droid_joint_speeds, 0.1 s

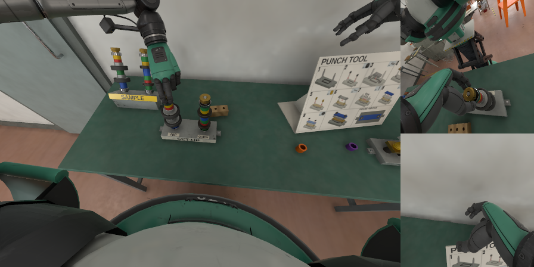R joints 111 56 -106 59 120 -52 15, 659 -381 316, 9 50 -86, 98 -17 0, 70, tips 15 4 124, 24 89 125, 6 89 125, -10 40 66, -21 40 59. L joints 111 43 -112 88 137 -95 -112, 417 170 218, 0 1 -100, 89 45 0, 38, tips 16 -19 125, 23 -72 125, 6 -72 125, -10 -43 56, -22 -41 51. Torso joints 304. Base. Head 8 55. Camera 100 10 524, 52 8 -85, 14 -99 -1

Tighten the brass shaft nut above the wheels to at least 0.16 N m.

[0.02, 0.00, 0.00, -0.01, 0.00, -0.02, 0.00, 0.27, 0.000, 0.000, 0.000, 0.000, 0.000, 0.000, 0.000, 0.000, 0.000, 0.000, 0.000, 0.000, 0.000, 0.000, 0.000, 0.38, 0.64, -0.35, 0.64, 0.13, 1.17, 1.42, 0.61, -0.012, -0.018, 0.000, 0.000, 0.000, 0.000, 0.000, 0.000, 0.000, 0.000, 0.000, 0.000, 0.000, 0.000, -0.010, -0.008, 0.000, 0.000, 0.00, 0.00, 0.00]
